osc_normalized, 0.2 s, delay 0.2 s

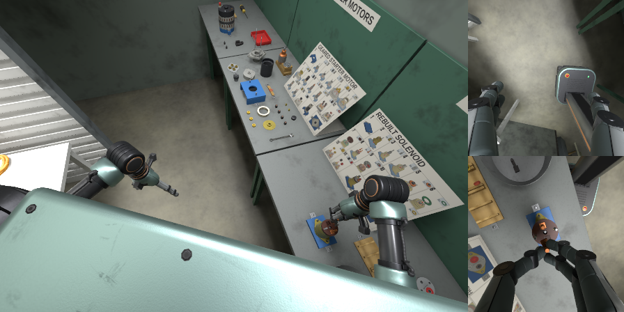R 357 -301 959, -10 5 -99, -19 98 7, 0, tips 0 -9 145, 12 8 147, -12 3 146. L 293 360 979, 0 0 -100, 0 -100 0, 126, tips 0 75 145, 12 -74 147, -12 -74 147. Base. Camera 118 18 1660, 49 12 -86, 25 -97 0

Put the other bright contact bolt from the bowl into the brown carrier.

[0.001, 0.001, -0.015, 0.004, -0.002, 0.001, 1.00, 0.000, 0.000, 0.000, 0.000, 0.000, 0.000, 0.000, 0.000, 0.000, 0.000, 0.000, 0.000, 0.000, 0.000, 0.000, -1.00, 0.000, 0.000, 0.000, 0.000, 0.000, 0.000, 0.000, 0.000, 0.000, 0.000, 0.000, 0.000]
